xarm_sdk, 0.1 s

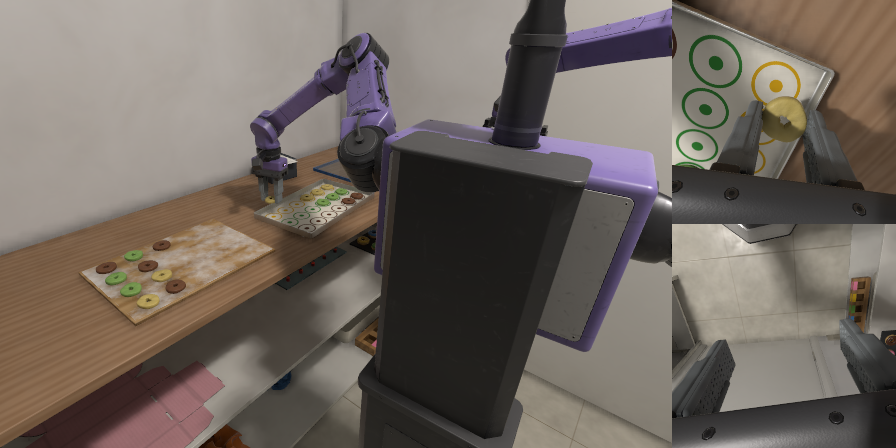R 355 56 267, 0 0 -100, 0 100 0, 94. L 236 666 63, 0 0 -100, -20 98 0, 38. Base. Camera -547 -98 534, 74 50 -46, 57 -82 2
right.set_servo_cartesian([354.8, 55.7, 267.0, -180.0, 0.0, 180.0])
right.set_gripper_position(850)
left.set_servo_cartesian([236.3, 665.8, 62.6, 179.8, -0.2, -168.3])
left.set_gripper_position(343)
base.move(0.0, 0.0, 0.0)

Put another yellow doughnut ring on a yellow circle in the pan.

right.set_servo_cartesian([354.7, 55.7, 266.9, -180.0, 0.0, 180.0])
left.set_servo_cartesian([309.1, 657.8, 58.4, 179.8, 0.3, -175.8])
left.set_gripper_position(334)
